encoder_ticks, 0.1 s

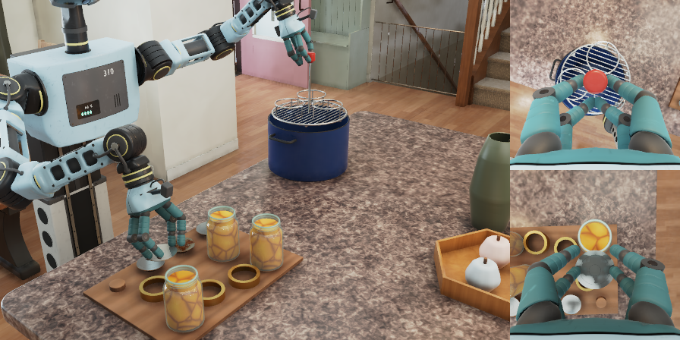R joints 58 32 -39 84 43 -95 119, 634 -240 175, 42 -1 -91, -2 -100 1, 40, tips 19 -28 131, 19 28 131, -19 30 131, -19 -31 131. L joints 139 94 -101 98 -97 105 -70, 411 546 359, 40 13 -91, 32 -95 1, 23, tips 19 20 130, 19 -19 131, -19 -5 130, -19 5 130. Torso joints 795. Base. Camera 1426 -877 808, -59 69 -42, 76 64 -2
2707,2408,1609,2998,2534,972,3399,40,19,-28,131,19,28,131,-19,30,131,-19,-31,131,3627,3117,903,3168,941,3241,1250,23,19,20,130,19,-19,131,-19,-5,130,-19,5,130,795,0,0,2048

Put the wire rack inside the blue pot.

2707,2408,1609,2998,2534,972,3399,40,19,-28,130,19,28,131,-19,7,125,-19,-7,125,3628,3136,919,3151,927,3256,1204,8,19,-2,121,19,15,113,-19,24,110,-19,-24,110,795,0,0,2048
